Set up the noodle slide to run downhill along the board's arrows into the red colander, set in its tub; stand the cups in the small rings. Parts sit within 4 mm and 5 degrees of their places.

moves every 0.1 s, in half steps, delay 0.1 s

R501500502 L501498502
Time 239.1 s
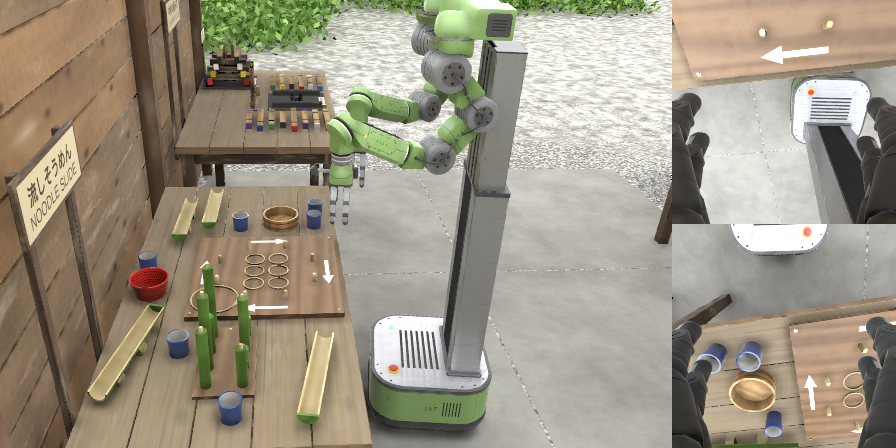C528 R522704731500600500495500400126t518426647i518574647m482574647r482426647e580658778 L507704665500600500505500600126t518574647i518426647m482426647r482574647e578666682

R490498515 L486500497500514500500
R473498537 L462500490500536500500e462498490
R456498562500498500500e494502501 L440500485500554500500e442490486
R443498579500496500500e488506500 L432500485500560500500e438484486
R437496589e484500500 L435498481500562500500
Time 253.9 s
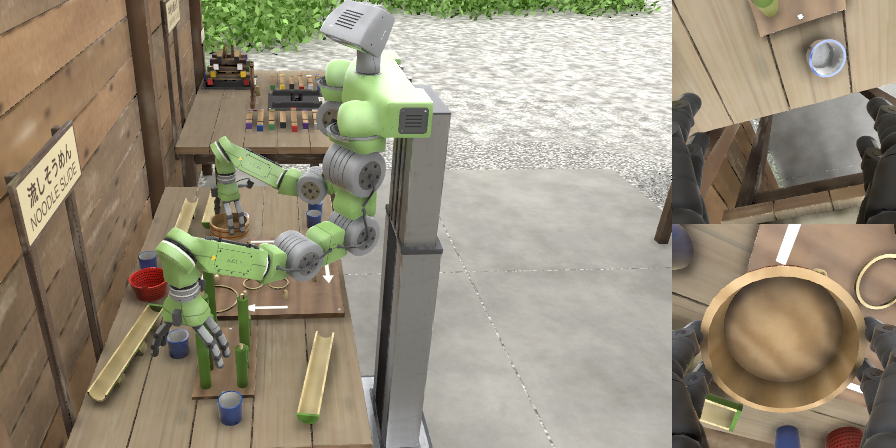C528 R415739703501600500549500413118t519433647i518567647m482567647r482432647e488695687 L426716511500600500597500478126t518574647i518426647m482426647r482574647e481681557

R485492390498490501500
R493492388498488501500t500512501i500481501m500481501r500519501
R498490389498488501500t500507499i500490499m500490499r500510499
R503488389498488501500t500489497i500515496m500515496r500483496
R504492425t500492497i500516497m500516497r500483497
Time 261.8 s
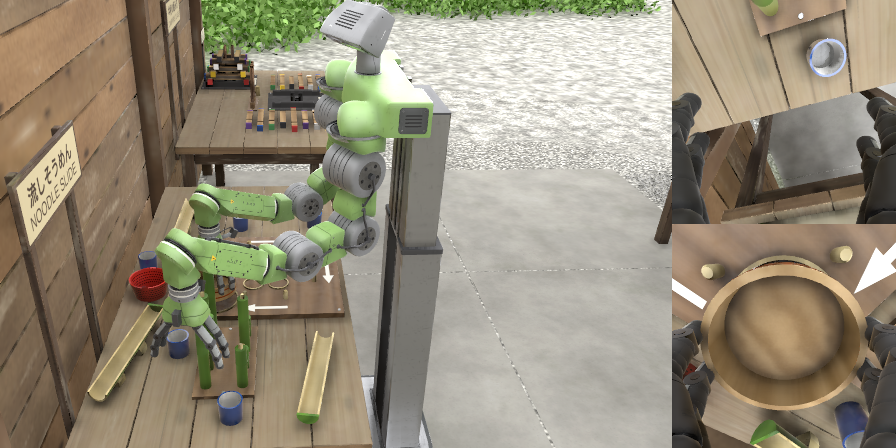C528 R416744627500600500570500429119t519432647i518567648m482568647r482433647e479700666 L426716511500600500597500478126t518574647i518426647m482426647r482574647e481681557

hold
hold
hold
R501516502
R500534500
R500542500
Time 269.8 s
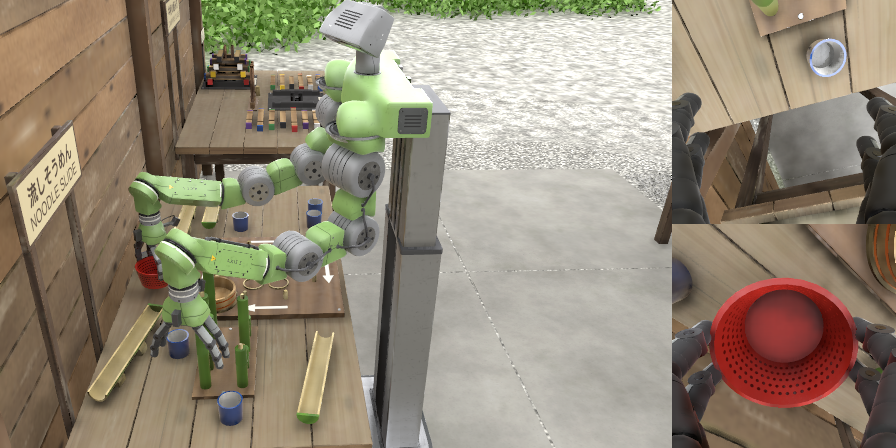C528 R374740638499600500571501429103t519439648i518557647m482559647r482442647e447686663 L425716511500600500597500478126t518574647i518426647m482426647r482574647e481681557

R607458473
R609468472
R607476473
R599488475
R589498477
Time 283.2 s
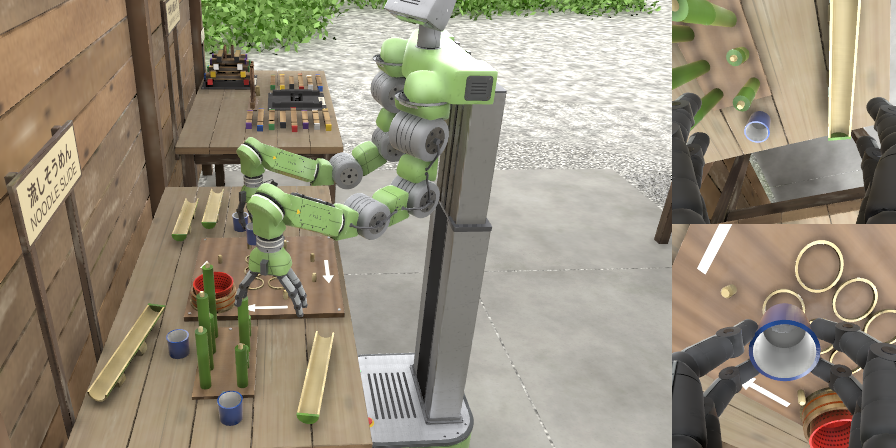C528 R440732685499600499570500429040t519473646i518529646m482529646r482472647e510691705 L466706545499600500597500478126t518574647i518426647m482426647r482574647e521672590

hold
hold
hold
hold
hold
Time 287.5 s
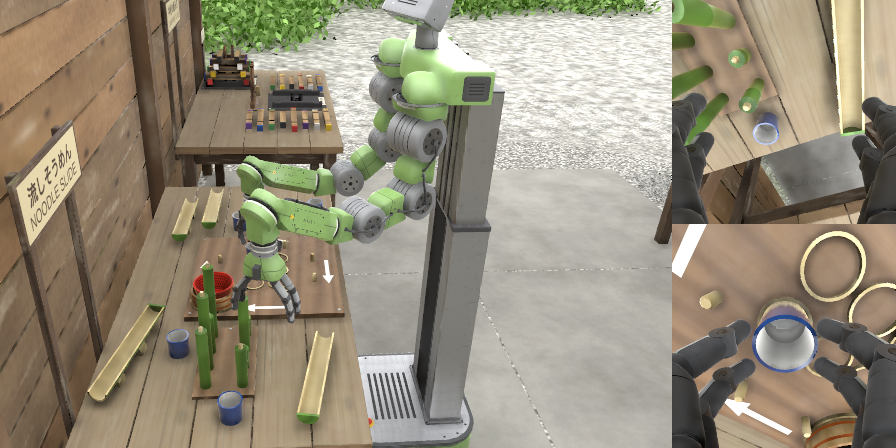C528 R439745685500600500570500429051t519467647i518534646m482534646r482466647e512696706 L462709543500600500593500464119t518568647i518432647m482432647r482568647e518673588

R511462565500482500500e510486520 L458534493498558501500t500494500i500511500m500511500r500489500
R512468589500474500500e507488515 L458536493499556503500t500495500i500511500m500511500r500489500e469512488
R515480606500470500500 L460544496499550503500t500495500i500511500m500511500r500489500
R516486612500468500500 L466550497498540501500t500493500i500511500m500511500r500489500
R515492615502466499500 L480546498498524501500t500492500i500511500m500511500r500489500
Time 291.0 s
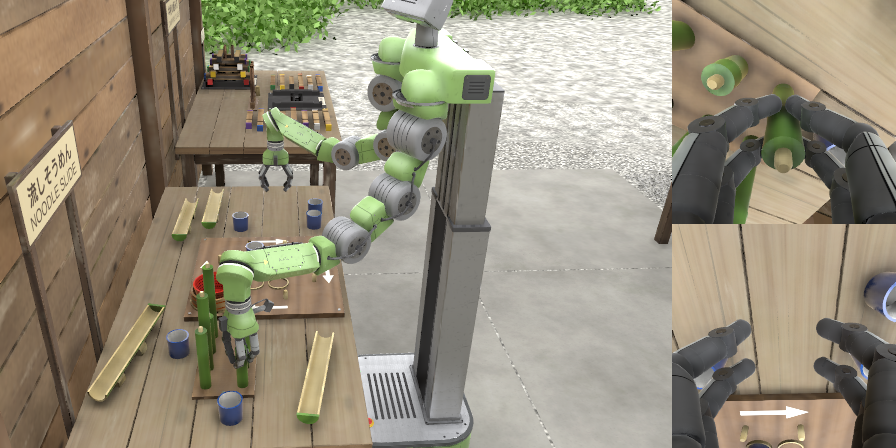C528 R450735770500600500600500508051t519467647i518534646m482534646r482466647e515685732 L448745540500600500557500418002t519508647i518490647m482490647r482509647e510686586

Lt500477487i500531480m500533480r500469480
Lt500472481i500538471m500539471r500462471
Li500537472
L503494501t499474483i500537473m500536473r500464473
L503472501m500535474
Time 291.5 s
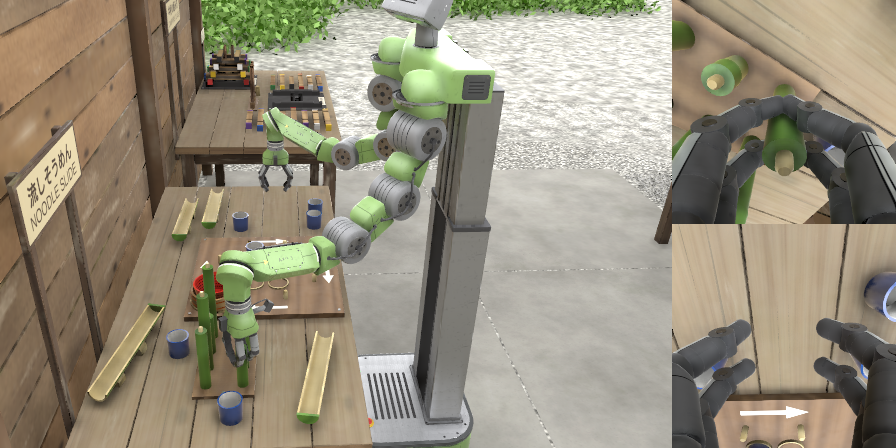C528 R449735770500600500600500508051t519467647i518534646m482534646r482466647e515685732 L448745540500600500557500418000t519504644i518494645m482495644r482505644e510686586

L503446501
L504430507
L510426517
L519426540
L527428561
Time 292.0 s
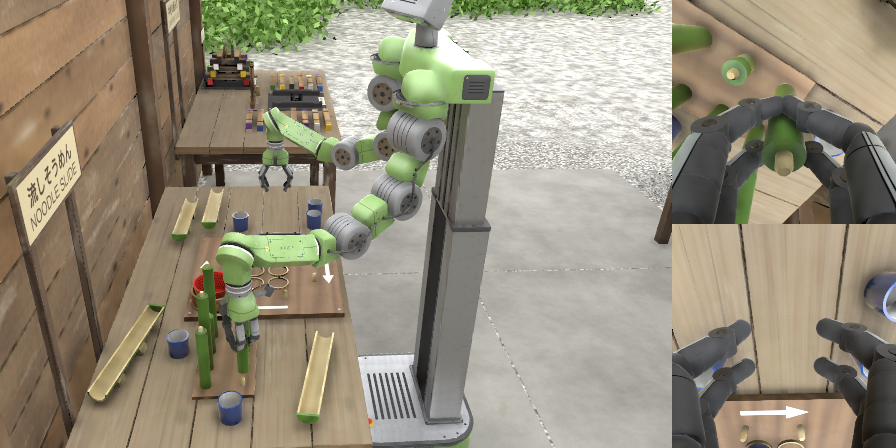C528 R449735770500600500600500508051t519467647i518534646m482534646r482466647e515685732 L449732542500600499557500418000t520504644i518494645m482496644r482505644e511683586

L533434578
L535442589502498499500
L532456600
L526468606
L518486611
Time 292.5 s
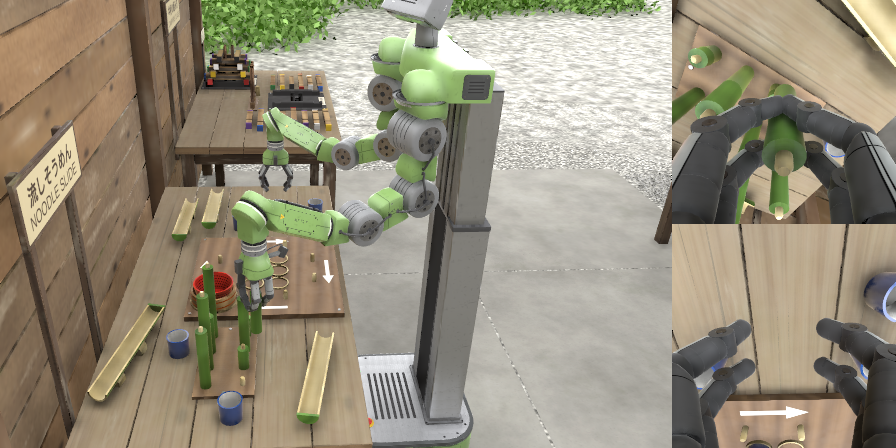C528 R450735770500600500600500508051t519467647i518534646m482534646r482466647e515685732 L456717562499600499558500418000t520504644i518494645m482496644r482505644e520679598

L509502611
L504514615
L503520613
L510520613
L518518611
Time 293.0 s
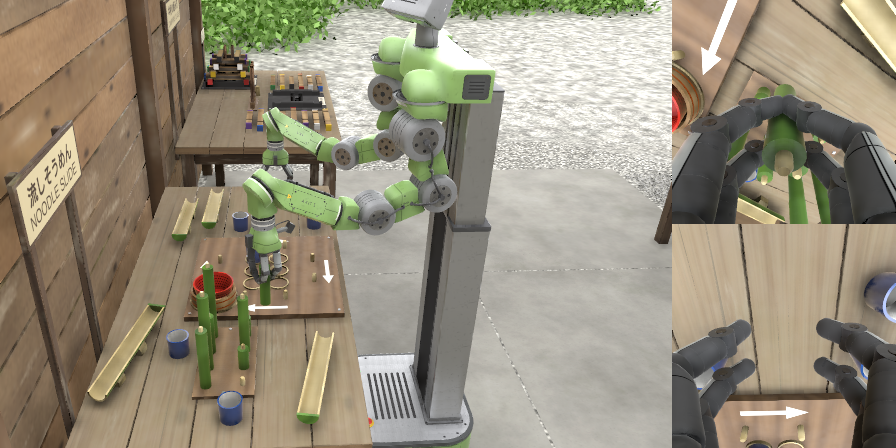C528 R449735770500600500600500508051t519467647i518534646m482534646r482466647e515685732 L458717590500600499558499418000t520504644i518494645m482496644r482505644e529678610

L530514608
L541510606
L547506605e545508520
L552504602e543510514
L557502599e543508509
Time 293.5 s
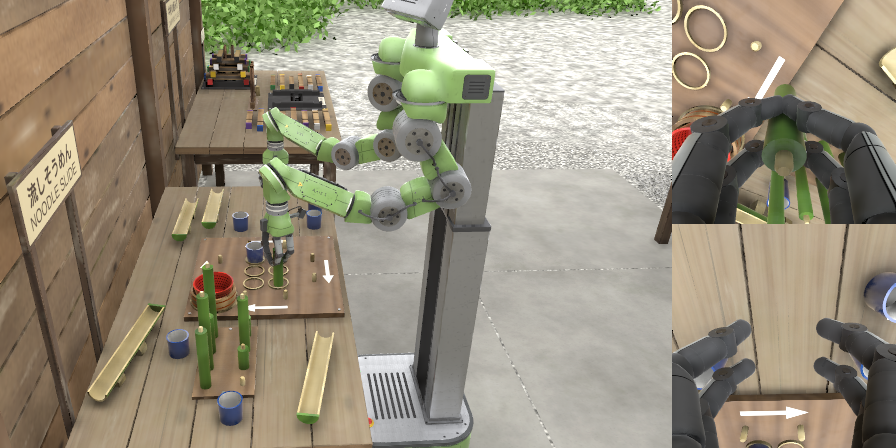C528 R449735770500600500600500508051t519467647i518534646m482534646r482466647e515685732 L465720618500600499558499418000t520504644i518494645m482496644r482505644e539680617

L561502597e540504504
L562504596e535506500
L563506593502502499500
L558512584
L552520574
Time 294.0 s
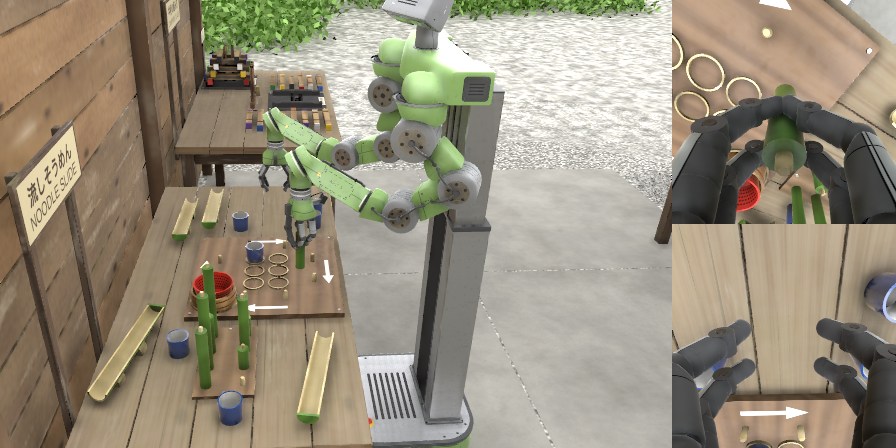C528 R449735770500600500600500508051t519467647i518534646m482534646r482466647e515686732 L480721643500600499557499418000t520503644i518494645m482496644r482505644e549681618

L540532555
L527540537
L516544518
L507540508
L503526501
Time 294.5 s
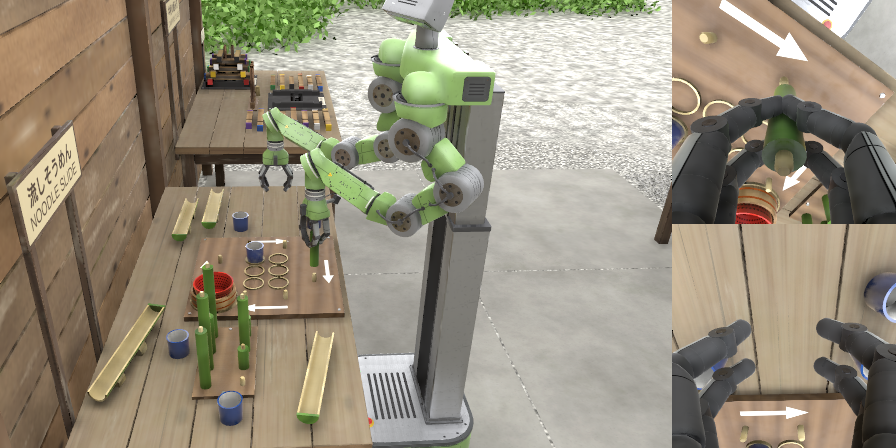C528 R449735770500600500600500508051t519467647i518534646m482534646r482466647e515686732 L488729656500600499557499418000t520503644i518494645m482496644r482505644e552684617

hold
hold
L503498498
L503500498
L502508499
L501518497
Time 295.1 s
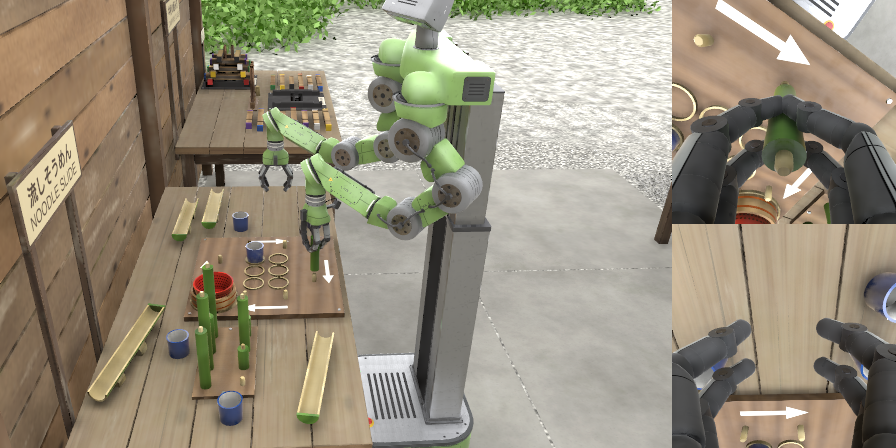C528 R449735770500600500600500508051t519467647i518534646m482534646r482466647e515686732 L489733656500600500557500418000t520503644i518494645m482496644r482505644e553686616

L501520497
L501520497
L502522499
L502524499
L502524499
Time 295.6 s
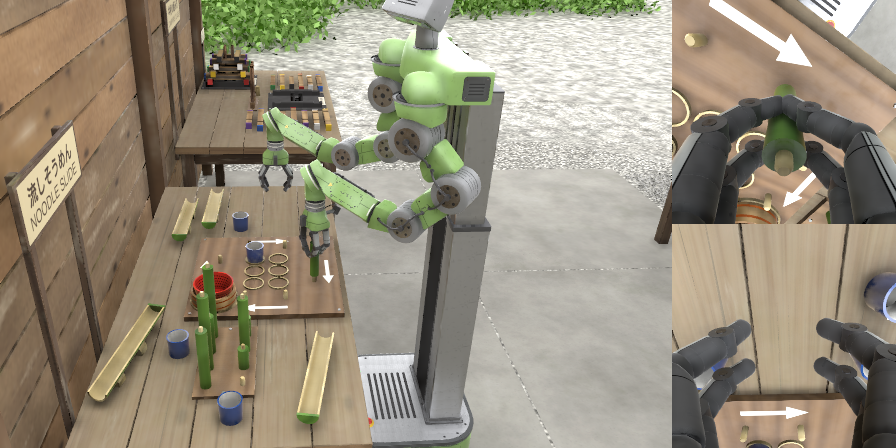C528 R449735770500600500600500508051t519467647i518534646m482534646r482466647e515686732 L488737656500600500557499418000t520503644i518494645m482496644r482505644e553688616

L503524498
L503518498
L502512499
hold
hold
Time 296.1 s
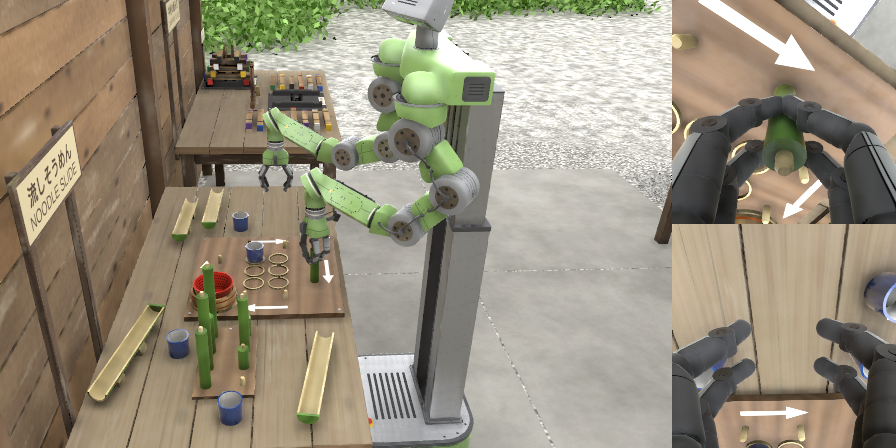C528 R449735770500600500600500508051t519467647i518534646m482534646r482466647e515686732 L489743656500600500557499418000t520504644i518494645m482496644r482505644e554691616

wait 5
L501502497t499479486i500533477m500531478r500468477
Lt499494495i500515491m500514491r500485491
Lt499512501i500492500m500490500r500509500
Lt499519502i500483502m500482502r500517502
L502500499i500481503m500482503r500519503
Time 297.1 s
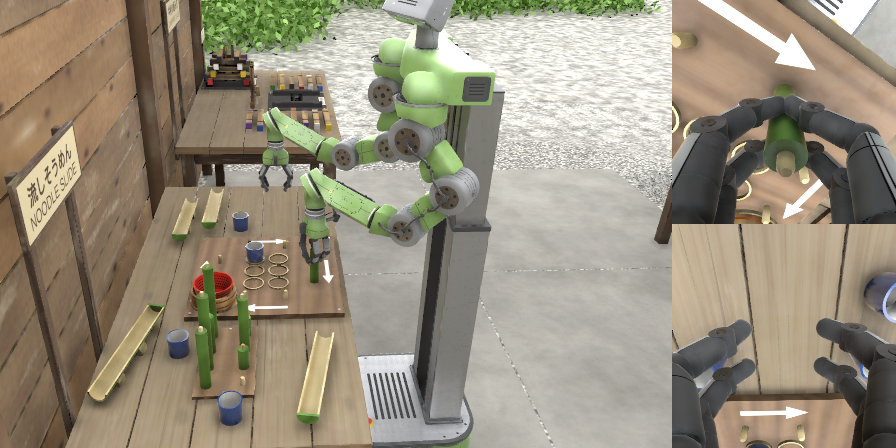C528 R450735770500600500600500508051t519467647i518534646m482534646r482466647e515686732 L488743655500600500557500418000t519507644i518494644m482494644r482507644e554691616

Lt499510501i500485502m500486502r500515502
Lt500503501i500495501m500495501r500505501
hold
Li500501500r500498500
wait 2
L502472499t500502500i500498500m500498500r500502500
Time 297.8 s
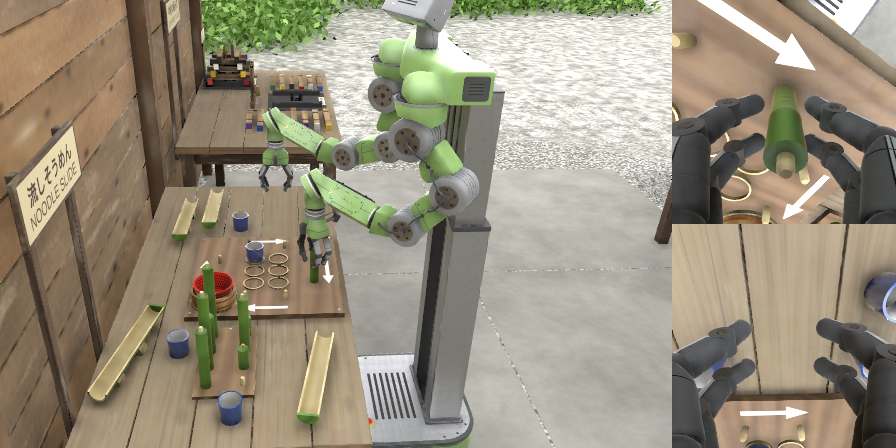C528 R449735770500600500600500508051t519467647i518534646m482534646r482466647e515686732 L488744656500600500557500418031t519524647i518476647m482476647r482524647e554691616

L502444499
L502424499
L502426496
L492434486
L480450475
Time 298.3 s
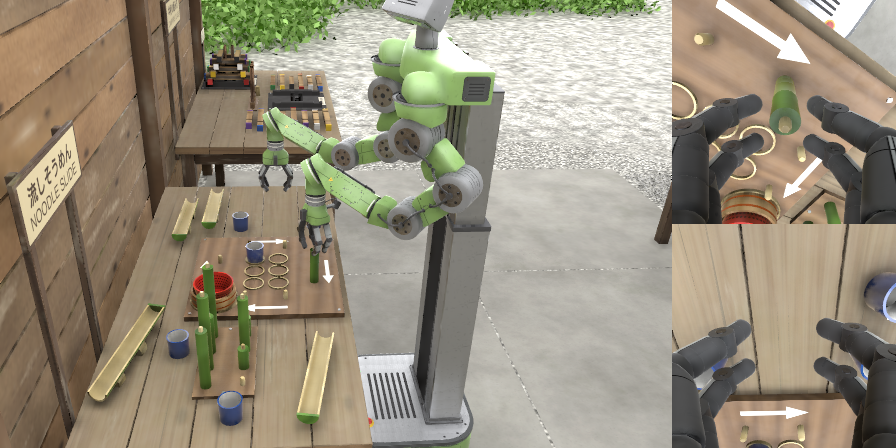C528 R449735770500600500600500508051t519467647i518534646m482534646r482466647e515686732 L488732656500600500557500418035t519525647i518475647m482475647r482525647e553685616

L463462454
L449472435
L437478419
L435482411
Re500498500 L434484407e452504501
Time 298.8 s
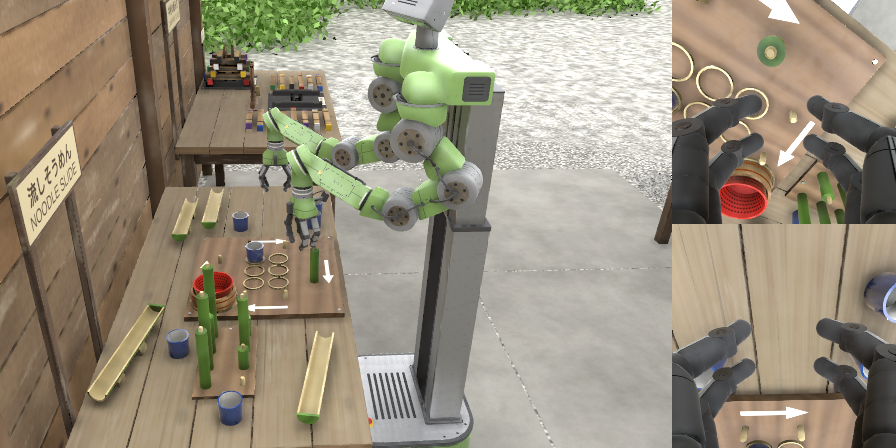C528 R449735770500600500600500508051t519467647i518534646m482534646r482466647e515686732 L478721643501600500557500418035t519525647i518474647m482475647r482525647e547680618

L435486404
L438486402
L445482400
L448478398
L451474396
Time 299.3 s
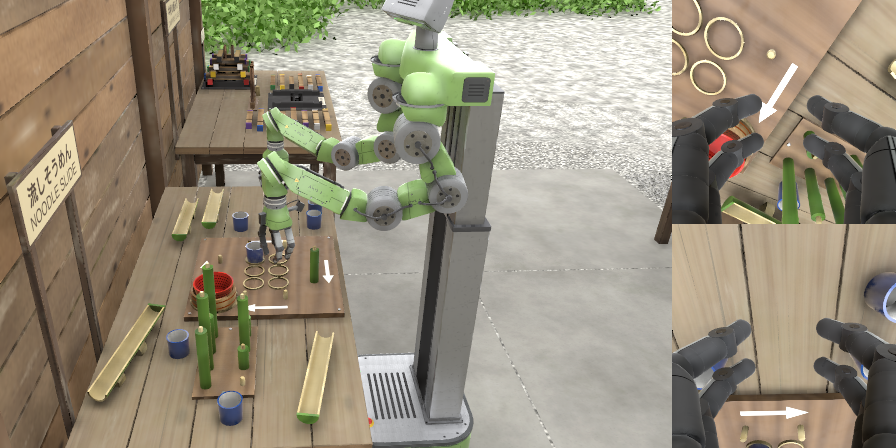C528 R449735770500600500600500508051t519467647i518534646m482534646r482466647e515686732 L461717618501600501557500418035t519525647i518474647m482475647r482525647e534679617

L459470397
L464468393
L468468396
L470472399e455470460
Re500498500 L475480408e464468463
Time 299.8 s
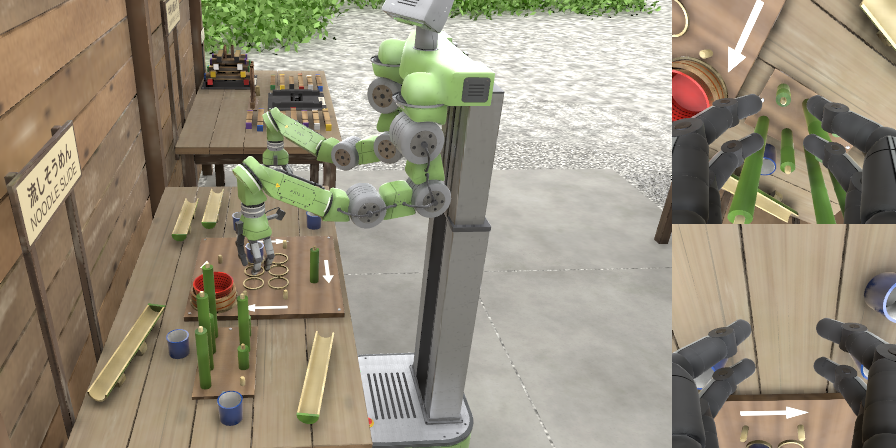C528 R449735770500600500600500508051t519467647i518534646m482534646r482466647e515686732 L451710592501600501557500418035t519525647i518474647m482475647r482525647e521673609

L480488421e469474465
Re498502501 L487506440e480488475
L491518459e487502482
L497532479e495512491
L499534491e502516499
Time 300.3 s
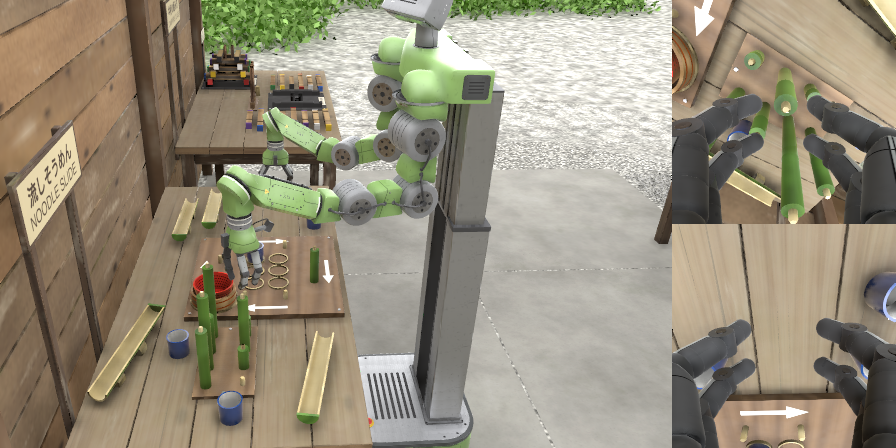C528 R449735770500600500600500508051t519467647i518534646m482534646r482466647e515686732 L446709573501600500557500418035t519525647i518474647m482475647r482526647e514668601

L502526499
hold
hold
hold
hold
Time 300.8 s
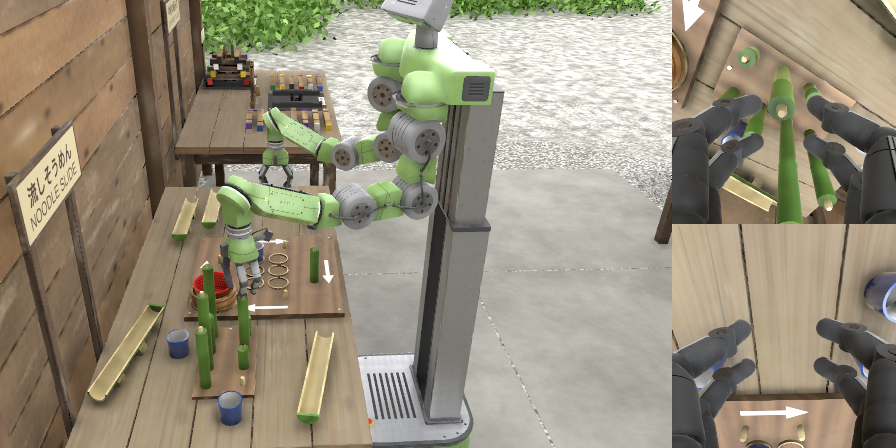C528 R449735770500600500600500508051t519467647i518534646m482534646r482466647e515686732 L445714572500600500557500418035t519525647i518474647m482475647r482526647e515670601

hold
L503498501
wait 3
L501518502t500494500i500505500m500505500r500495500
L499540503
L502562503500502500500t500494500i500505500m500505500r500495500
L503570501t500494500i500506500m500505500r500494500
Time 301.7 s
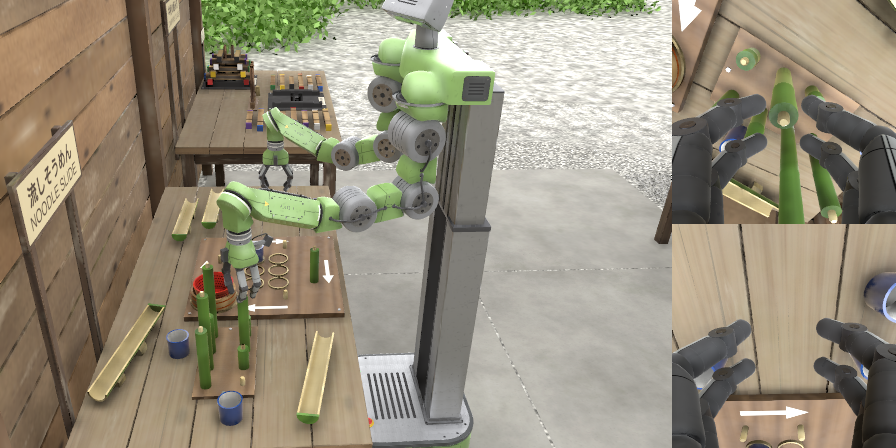C528 R450735770500600500600500508051t519467647i518534646m482534646r482466647e515686732 L445718573500600500557500418027t519521647i518478647m482478647r482522647e515672601

L503562501t500494500i500505500m500505500r500495500
L502542499t500494500i500506500m500505500r500494500
L502520499t500494500i500506500m500505500r500494500
Lt500494500i500506500m500505500r500494500
Lt500494500i500506500m500505500r500494500
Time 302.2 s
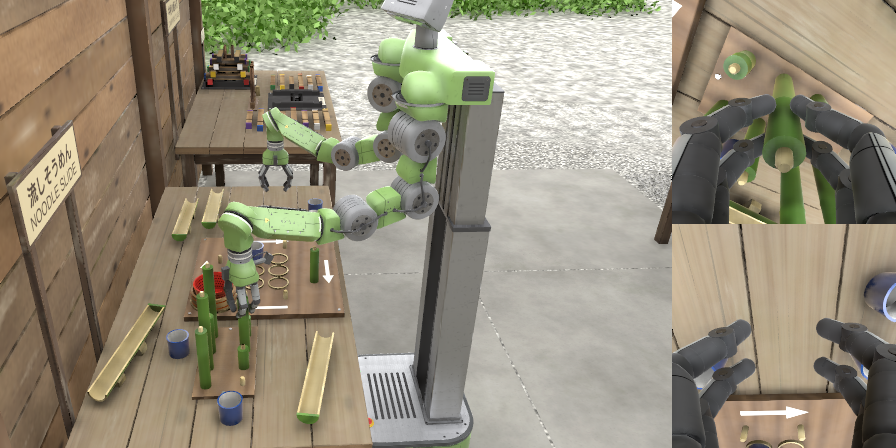C528 R449735770500600500600500508051t519467647i518534646m482534646r482466647e515686732 L445731573500600500556500417009t519511647i518486647m482485647r482514647e516679602

Lt500494500i500506500m500505500r500494500
Li500506500m500506500r500494500
Lt500498499i500502499m500502499r500498499
Lt500488493i500517491m500517491r500482491
Lt500477486i500532479m500532480r500468479
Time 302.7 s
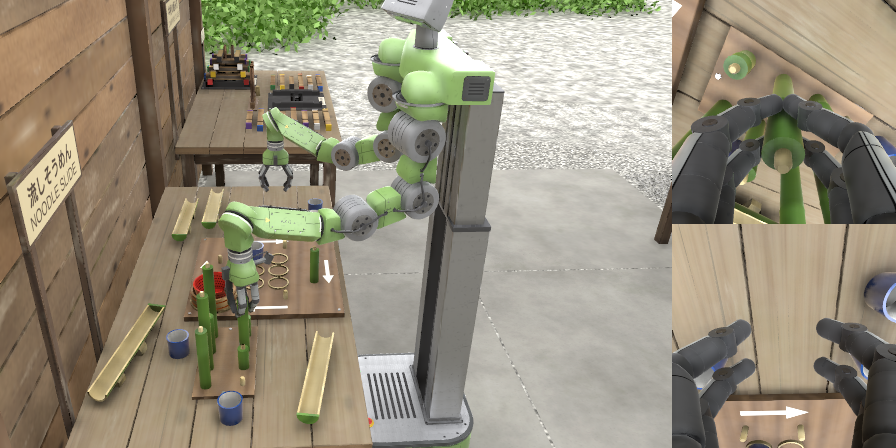C528 R449735770500600500600500508051t519467647i518534646m482534646r482466647e515686732 L445731573500600500556500417000t519506647i518491647m482489647r482509647e516679602

Lt499470480i500541469m500540471r500460469
Li500540470m500537473r500462471
L503494501r500463472
L503470501t499473481
L503442501
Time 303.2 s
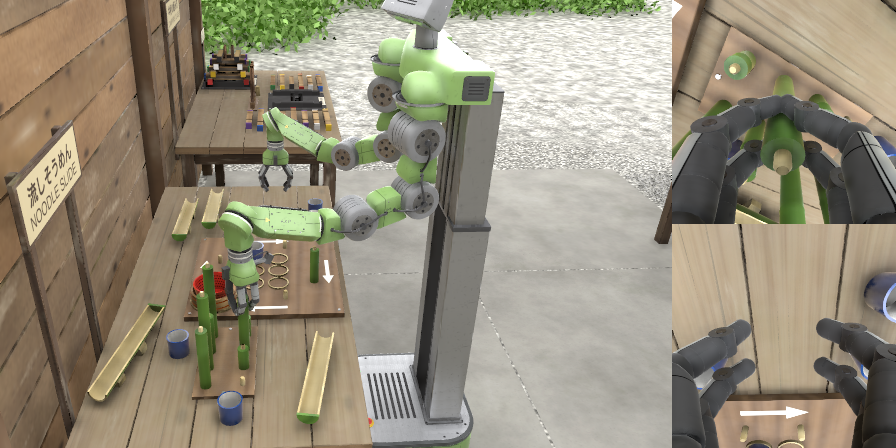C528 R449735770500600500600500508051t519467647i518534646m482534646r482466647e515686732 L445731573500600500556500417000t519502645i518493646m482495644r482504645e516679602

L502422508
L505418520
L508422544
L508432568
L508452591e511478533
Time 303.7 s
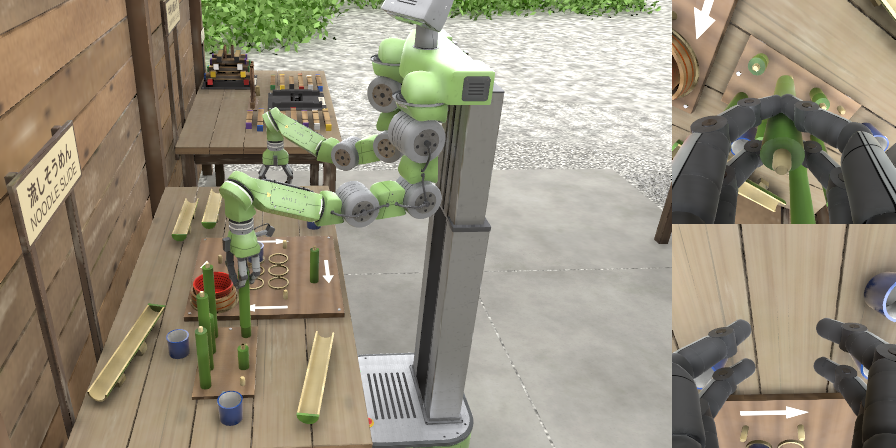C528 R449735770500600500600500508051t519467647i518534646m482534646r482466647e515686732 L446712579500600499556500417000t520502645i518493646m482495644r482504645e516670603

L507472608e510496536
Re498492501 L507490617e509510539
L507498620e511512538
L511504622e511510538
L514504620e512506535
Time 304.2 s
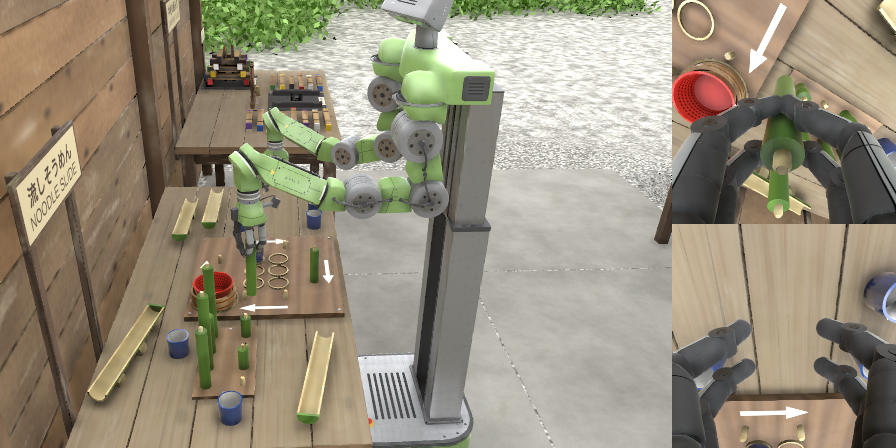C528 R450735770500600500600500508051t519467647i518534646m482534646r482466647e515685732 L447707607500600499556499417000t520502645i518493646m482495644r482504645e520668613

L516502619e509504534
L517498618e506500534
L519496617e504500533
L519496617e499500533
L520498619e496498535
